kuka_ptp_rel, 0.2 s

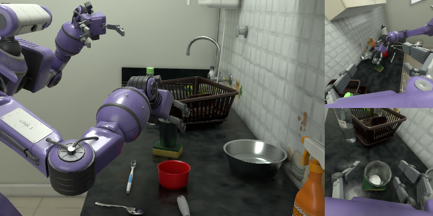R joints 85 57 -37 115 -109 56 8, 631 62 132, 38 72 -58, 88 -47 0, 104. L joints 15 72 73 123 -45 75 -25, 396 279 385, 48 -83 -27, -88 -46 -12, 128. Torso joints 330. Camera 548 -1108 505, 5 96 -28, 100 -4 3

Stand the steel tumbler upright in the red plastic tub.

R: PTP_REL {A1 -0.11, A2 -0.43, A3 -0.32, A4 -0.34, A5 -0.45, A6 -0.22, A7 -0.10}
